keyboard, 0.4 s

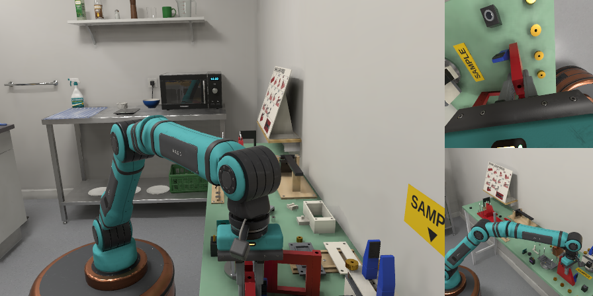R 38 416 540, 0 100 0, -100 0 1, 18. Camera 490, -1 26 96, 100 3 0

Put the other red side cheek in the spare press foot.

> a1 r73 w10 x18
